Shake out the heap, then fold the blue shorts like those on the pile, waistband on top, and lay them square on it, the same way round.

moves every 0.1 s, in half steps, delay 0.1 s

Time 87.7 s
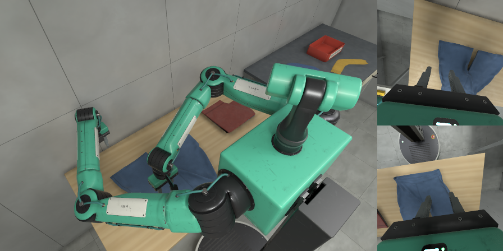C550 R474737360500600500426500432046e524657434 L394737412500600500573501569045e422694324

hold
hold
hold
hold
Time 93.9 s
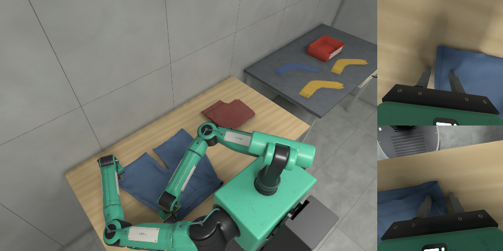C550 R474822359500600500426500432046e523737432 L392823411500600500573500569045e425765324

R503504501 L503504501
R502504499 L503504501
R502504499 L504506498
R502504499 L504508498
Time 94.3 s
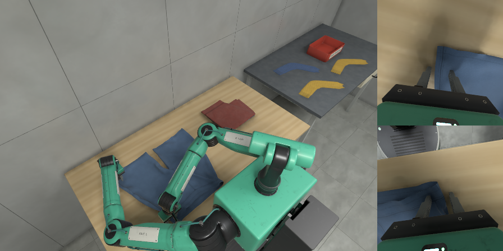C550 R474824359500600500426500432046e523738432 L392823411500600500573500569045e426765324

L502506499
hold
R503504501
R503504501500500500494 L502506499498500501495
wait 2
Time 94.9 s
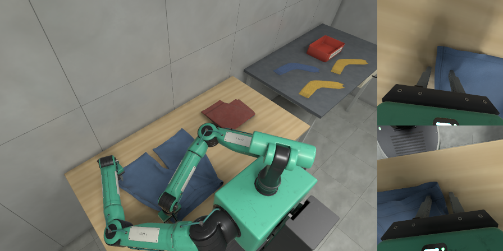C550 R474824359500600500426500432046e523738431 L392823411500600501573499569045e426765324

hold
L502504499
hold
R502502499501500502494 L502504499498498501494
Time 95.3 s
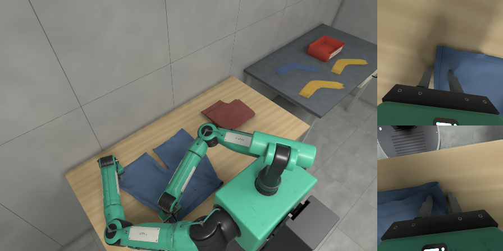C550 R474824359501600500426501432041e523738431 L392823411501600501573499569040e426765324

hold
R502504499498500501493 L501504497499500503493
hold
L501506497
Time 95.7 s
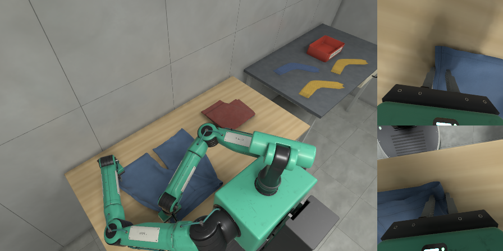C550 R474824359500600500426501432028e523738431 L392823411500600500572499569028e426765324

hold
R502502499501500502495 L501506497498500501494
hold
R501504497
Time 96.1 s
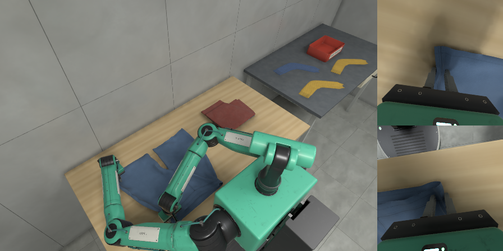C550 R474824359500600501426501432023e523738431 L392823411500600500573500569022e426765324

R501504497498500501500 L501504497
R502504499498500501493 L501504497500500500494
L501506497
hold
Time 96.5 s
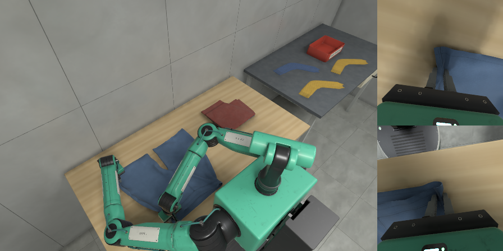C550 R474824359500600500426500432017e523738431 L392823411500600501573499569017e426765324

R502502499
R502502499500500500494 L503504497498500501494
R502504499
L504506498
hold
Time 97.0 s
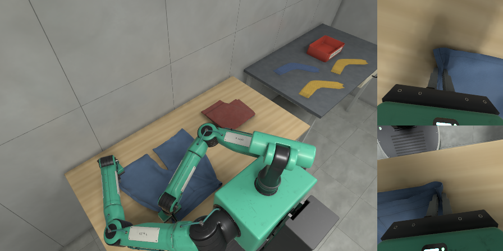C550 R474824359500600500426501432011e523738431 L392823411500600501573499569012e426765324

R502504499498500501497 L504506498498500501495
R502504499498500501497
hold
L504504498
hold
R502502499 L502506499
hold
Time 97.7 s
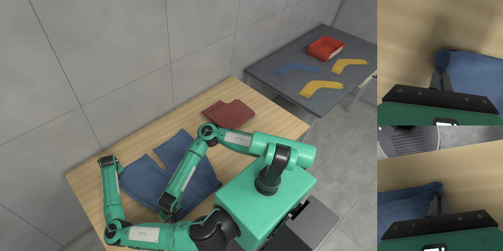C550 R474824359500600500426500432007e523738431 L392823411500600500573500569006e426765324

R502504499
L504504498
hold
hold
L504506498
hold
hold
hold
L504504498
hold
hold
L504506498
hold
hold
hold
hold
hold
hold
L504504498
hold
hold
L504506498
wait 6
L504504498
R502504499
L502506499
hold
hold
hold
L504504498
hold
hold
L504506498
hold
R502502499
hold
R502504499500500500495
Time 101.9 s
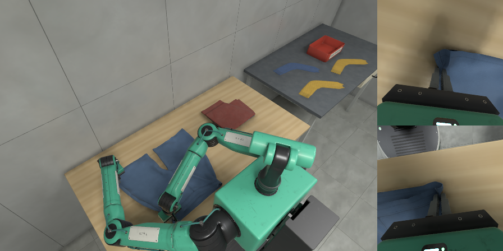C550 R474824359500600500426500432007e523738431 L392823411500600500573500569006e426765324

L504504498
hold
hold
L504506498
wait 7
R503496503 L507492501
R506486504 L511478504
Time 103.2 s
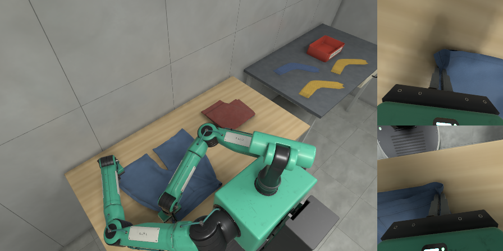C550 R474824359500600500426500432004e523738431 L392823411500600500573500569006e426765324

R508478503 L512466508500500500495
R511474504 L513460509
R511472506 L515460509
R511472506 L516460510
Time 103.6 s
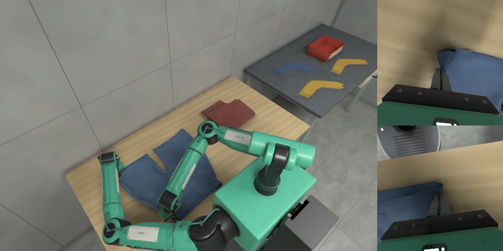C550 R475819360500600500426500432004e523735433 L394817413500600500573500569002e425764324

R510474507 L517460514
R512476508 L520458515
R516476510 L525458515
R517474512 L526458519
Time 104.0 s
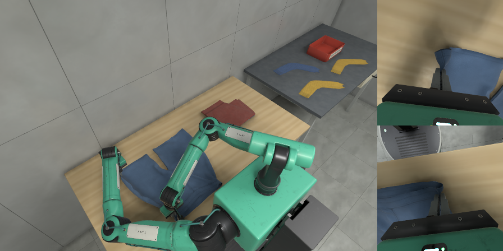C550 R477814362500600500426500432004e525732436 L398808416500600500573500569002e424761326

R517474514 L528456522
R520476515 L531456525
R521476517 L534456526501502502500
R524476518 L536456530
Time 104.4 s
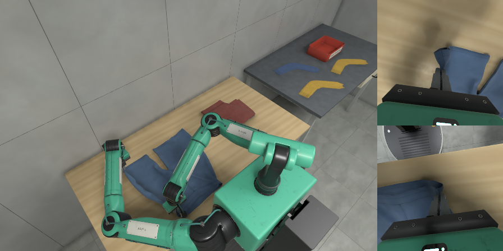C550 R481809365500600500426500432004e527728440 L404799421500600500573500569002e424758330

R524478520 L538460531
R526478519 L541462532
R527480521 L542466534
R527482521 L543468535503502501500
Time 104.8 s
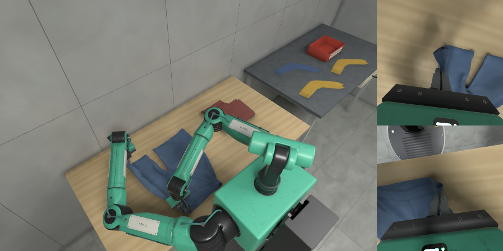C550 R485804369500600500426500432004e530725445 L412791427499600500573500568002e425756336

R528482522 L546468538e505478535
R529482524 L546468538e505472535
R531482525 L549468539501500502500
R533482529500502500500 L552472542e511474543
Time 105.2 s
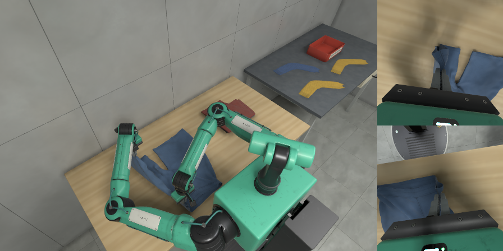C550 R491801374500600500426500432004e535722451 L421785436499600502574500568002e426752344

R533482529 L553474544503502501500e509466544
R532484527 L551474545
R534488526 L553478544503500501500
R535490528 L556482545502500504500
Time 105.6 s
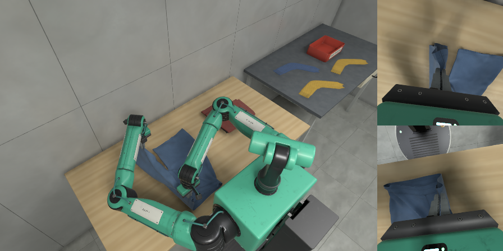C550 R498797380500600500426500433004e541719458 L432780446498600503574499567002e428746352

R533492529500502500500 L554486546502502504500
R532494527 L554492546
R532500527 L553498544503502501500
R531504525 L553504544
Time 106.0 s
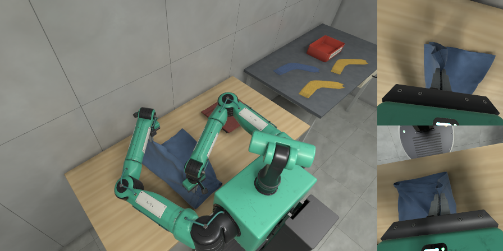C550 R504796386500600500425500434004e548717464 L443778456497600504575500566002e434744362

R533506524 L553508544503500503500
R533508524 L553512544503500503500
R531510525500502500500 L553518544503502503500
R529512524 L552520542
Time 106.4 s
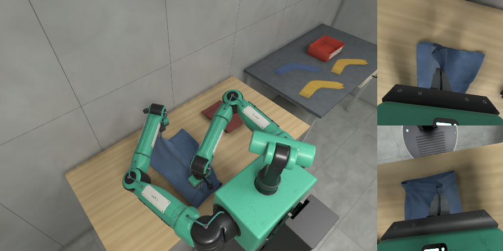C550 R511798392500600500425500434004e554717469 L454780465495600506575500566002e441744371

R531514523 L552522542503500501500
R529514524 L549524539503500503500
R528514522 L546526538
R527516521500502500500 L544524537503502501500
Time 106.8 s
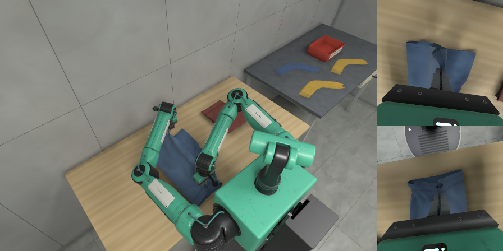C550 R517801398500600500425500434004e561719473 L465786475494600507575500566002e449745380

R524516520e530502517 L543526535503502501500
R524514518 L541526532
R522514519 L538528531503500503500
R521514517 L536530530
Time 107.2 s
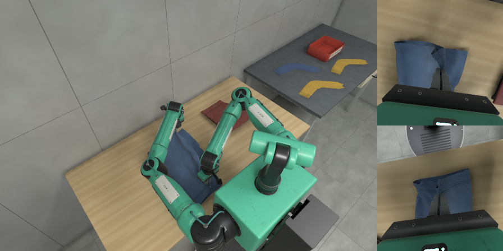C550 R522805402500600499424500435004e567720477 L474792483493599508576500565002e458746387

R521516517500502500500 L535534528503502501500
R520516515 L534534526
R517516514 L531534525503502501500
R517518512 L528534522
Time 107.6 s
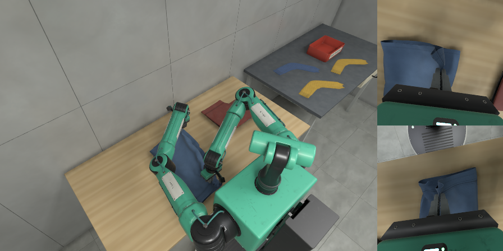C550 R527809406500600499424499436004e573722479 L482800489492599509576500565002e467748392

R516518510502502499500 L524536518
R513516509 L523534516501500502500
R512516508 L520532515
R512518508 L517530512503502501500
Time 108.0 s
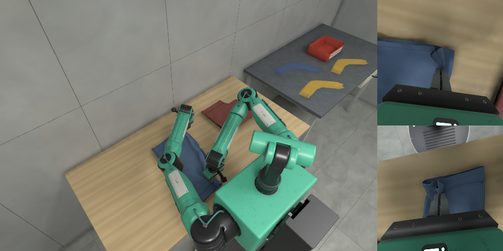C550 R530813409500600500423500436004e577724481 L487808494491599510577500564002e476750396

R510518507 L515530509
R509516505 L514530507
R509516505 L511530506
R508514503501500502500 L509524505
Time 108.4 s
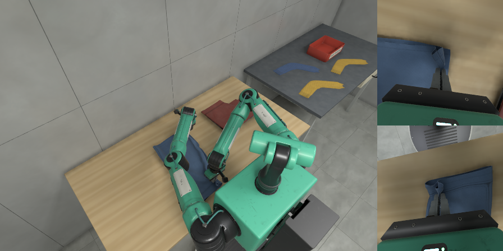C550 R532817411500600500423500436004e579727482 L490816497491599511577500564002e483751398

R504508500 L505512502
hold
hold
hold
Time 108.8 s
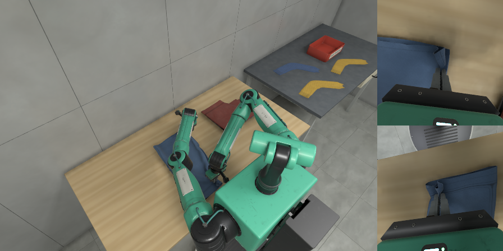C550 R533818411499600500423500436004e581728482 L491819497491599511577500564002e487752399

hold
L500498496
R498500496 L497498495
R497500497
hold
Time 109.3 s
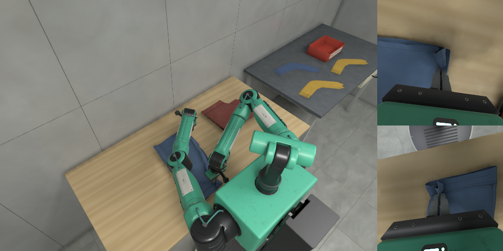C550 R533819411500600500423500436004e581728482 L491819497491599511577500564002e487752399

hold
R501498497
R501498497500500500510 L502496495500500500510
R502498499500500500504 L503496497500500500505
R504498500 L504498498503500501503
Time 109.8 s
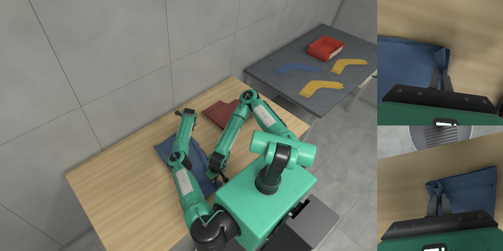C550 R533819411500600500423500436014e581728482 L491819497491599511577500564012e487752399

R504498500 L504498500
R504498500500500500510 L504498498503500501505
R505498502 L504496500
R505498502499500498514 L504498498503500501506
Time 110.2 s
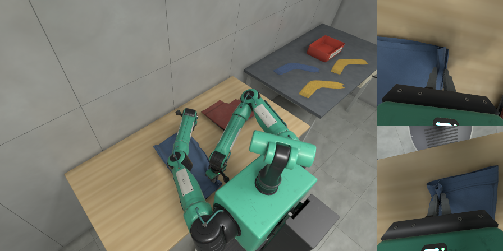C550 R534818412499600500423499436016e582728482 L492819498491599512577499564016e487752399

R504498500 L506498499
R504500500 L504498500503500501500
R511500504 L510498502506500499500
R516498510 L513498505508500498500
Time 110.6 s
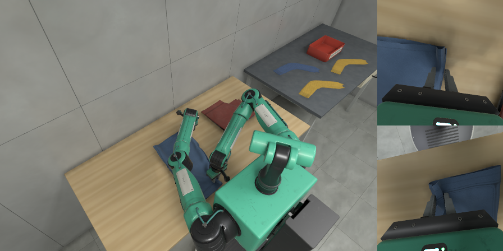C550 R535819413500600499423500436022e583728483 L493819499490599514577499564022e487752399

R517498512e523490507 L515498509508500498500
R517498512500500500503 L518496509507500497500
R517498512 L515496509507500497500
R517498512 L515496509508500498500
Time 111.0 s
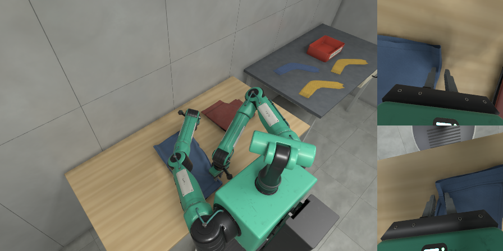C550 R539818416500600499423499436025e588726484 L496819501492598519577494564022e487754399

R518500509 L515498509508500498500
R516498510502500499503 L515496509505502497505
R513488509 L515486504504502498500
R510476507500500500504 L514474496502500499506
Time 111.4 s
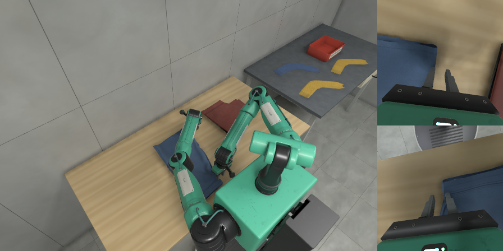C550 R542818419500600500423500436028e593726485 L499818504493597524577490562027e488754399

R509466505 L513464490
R509462505500500500504 L515460489500500500504e493496494
R509460505500502500500 L515458484500502500500
R507458501500506500500 L513458481498506501500
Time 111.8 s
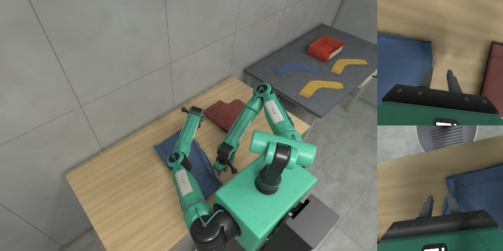C550 R544811420500600499423499436036e598721486 L503811503493597525577489562035e486753399

R504458500502510499500 L511456475496510500500
R504456498502512499503e511466499 L508456470493512499503
R505456496500514500500 L505454463492514502500
R504456494500514500500 L500454458492514502500
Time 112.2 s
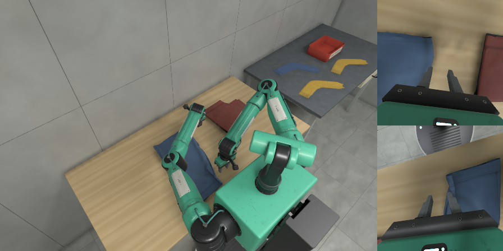C550 R545802421500600500418500442039e601714486 L505802498495598521582492557038e480751397

R506458493500514500500 L496458453491514500500
R507460492500516500504 L490460450491514500504
R507462492500516500500 L486462445492514502500
R507466490500514500500 L485464443494514501500
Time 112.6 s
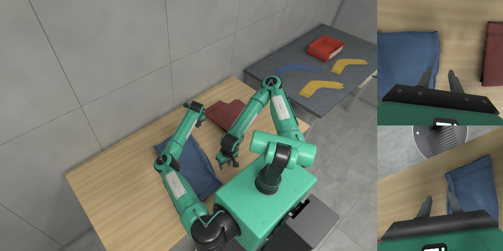C550 R547793420500600499412499452043e605709486 L504793488496599516588496548042e472749394

R507470490500512500500 L482470442493514499500
R506472489500512500500 L479474441491512500500
R506478489499510498500 L478478444494510501500
R507482490502510499503 L479480446494510501503
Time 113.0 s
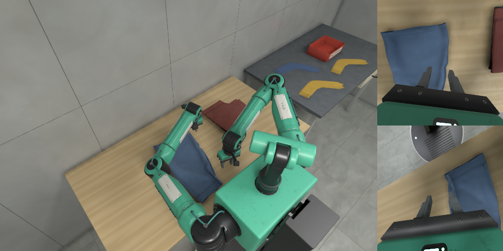C550 R548787418499600499408499461043e607706485 L500787476497599511592498539042e461748388

R505484491502508499500 L480486452494508501500
R503488492500506500500 L484488461496506500500
R502494495 L489492476497504499500
R501498497500502500500
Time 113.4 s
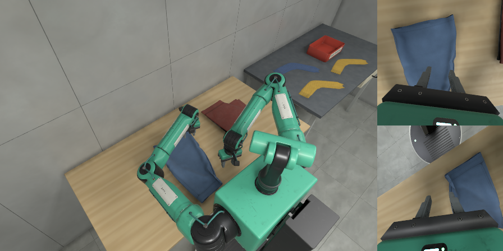C550 R549784417500600500406500466046e607704485 L496784467497600509594500534045e454748383

hold
L501500497
hold
R500498496
hold
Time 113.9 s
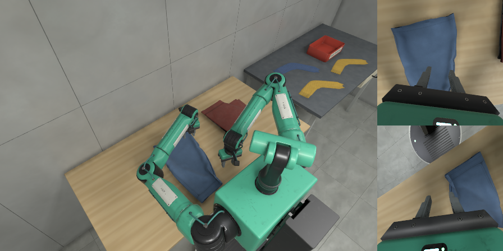C550 R549784417500600500406500466046e607704485 L496784467498600508594500534045e453748382

hold
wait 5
R497500497500504500500 L493498479502504499500
R493504499498508501500 L484498461502508499500e472516469
R487506501496510502500 L477498449503510497500e464520460
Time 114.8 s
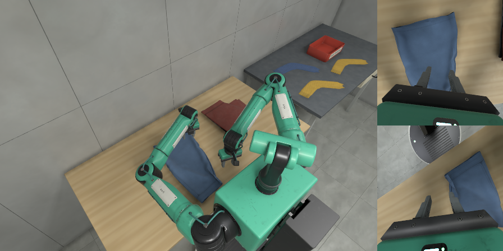C550 R549785417500600499405499468046e607704485 L494784464498600509595499532045e452749381

R486508502496510502500e503504501 L476498443503512497500e458518453
R486508502498512501500 L474498439503514497500
R486510502497514503500 L473500433503516497500
R484512503497516503500 L475502428505518496500
